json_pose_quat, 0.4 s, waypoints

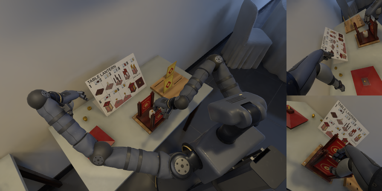R 388 91 970, 4 2 -100, 95 30 5, 19, tips 15 30 124, 21 64 125, 4 64 125, -12 65 122, -28 66 109. L 540 490 1146, 0 0 -100, -58 82 0, 96, tips 15 12 123, 21 -106 124, 4 -106 125, -13 -107 122, -28 -104 102. Base. Camera 8 435 1795, 52 -32 -79, -53 -85 0
{"right": {"position": [0.388, 0.091, 0.970], "rotation": [0.013, 0.592, 0.806, 0.020], "gripper": 0.019, "thumb": [0.015, 0.030, 0.124], "index": [0.021, 0.064, 0.125], "middle": [0.004, 0.064, 0.125], "ring": [-0.012, 0.065, 0.122], "little": [-0.028, 0.066, 0.109]}, "left": {"position": [0.540, 0.490, 1.146], "rotation": [0.000, -0.302, 0.953, -0.002], "gripper": 0.096, "thumb": [0.015, 0.012, 0.123], "index": [0.021, -0.106, 0.124], "middle": [0.004, -0.106, 0.125], "ring": [-0.013, -0.107, 0.122], "little": [-0.028, -0.104, 0.102]}, "base": [0.000, 0.000, 0.000]}

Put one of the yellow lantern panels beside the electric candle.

{"right": {"position": [0.390, 0.088, 1.013], "thumb": [0.015, 0.028, 0.124], "index": [0.021, 0.065, 0.125], "middle": [0.004, 0.065, 0.125], "little": [-0.028, 0.068, 0.109]}}
